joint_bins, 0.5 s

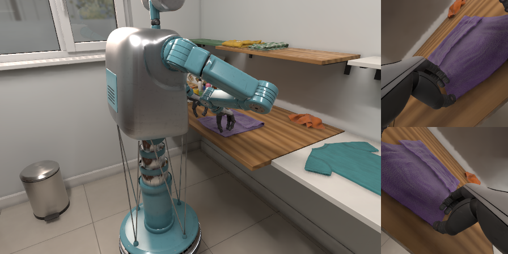R joints 65 40 -109 134 5 -88 101, 347 -121 822, 5 0 -100, 100 7 5, 29, tips 15 25 125, 21 69 126, 4 69 126. L joints 65 40 -108 134 5 -87 100, 347 114 821, 5 -1 -100, -99 10 -5, 29, tips 15 -25 124, 21 -68 125, 4 -69 125. Torso joints 313. Base. Camera -333 -988 1328, 44 80 -41, 87 -49 -2

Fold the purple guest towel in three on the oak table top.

121 126 125 117 119 136 130 78 128 128 128 128 128 128 128 128 128 122 126 124 117 120 136 131 76 128 128 128 128 128 128 128 128 128 128 128 128 128
